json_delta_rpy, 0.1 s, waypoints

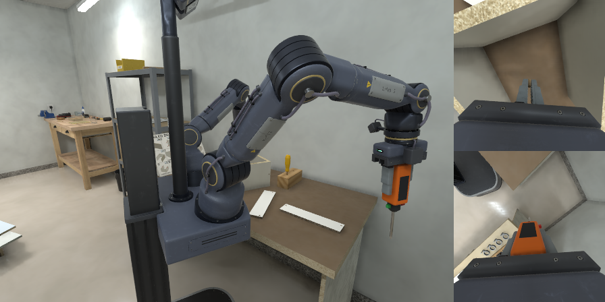R 422 -457 341, 7 -5 -100, 97 -22 8, 42. L 450 439 134, 0 0 -100, -90 43 0, 6. Base. Camera -194 -764 597, 40 87 -27, 91 -42 -1

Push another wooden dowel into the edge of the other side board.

{"right": {"position": {"x": 0.4, "y": 0.9, "z": 1.2}, "rotation": {"roll": 0.7, "pitch": -0.2, "yaw": 0.1}, "grip": 0.29}, "left": {"position": {"x": -10.8, "y": 5.5, "z": 18.7}, "rotation": {"roll": 0.2, "pitch": 0.6, "yaw": 0.0}, "grip": 0.00}, "base": {"forward": 0.0, "left": -0.4, "turn_left": 0.0}}
